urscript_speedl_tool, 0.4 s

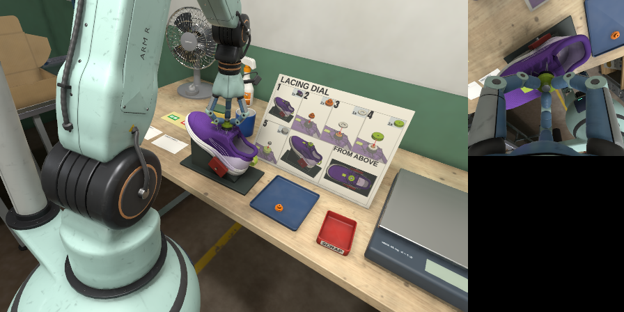R 2 386 695, 0 100 0, -3 0 -100, 21, tips 0 -18 133, 16 9 133, -16 9 133. Base. Camera 572, 3 59 81, 100 -6 0

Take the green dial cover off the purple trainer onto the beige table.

speedl(in_tool([0.000, 0.000, 0.000, 0.00, 0.00, 0.01]), a=5)
rq_move(244)
set_thumb([0.000, 0.011, 0.000])
set_index([-0.010, -0.006, 0.000])
set_middle([0.009, -0.007, 0.000])
set_base([0.000, 0.000, 0.000])
